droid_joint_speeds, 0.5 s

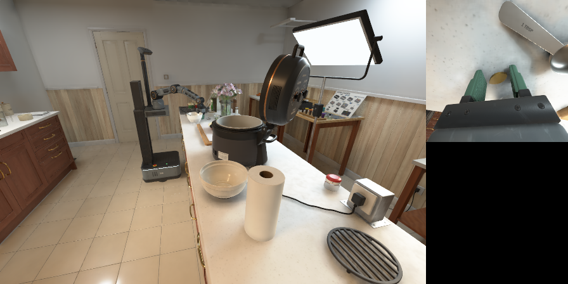R joints 42 68 47 0 65 -74, 521 -421 13, 0 0 -100, 53 -85 0, 46. Torso joints 568. Base. Camera 204 -2320 545, 21 89 -40, 97 -24 -1

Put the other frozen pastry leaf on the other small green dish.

[0.00, 0.00, 0.00, 0.00, 0.00, -0.01, 0.69, 0.000, 0.000, 0.000, 0.000]
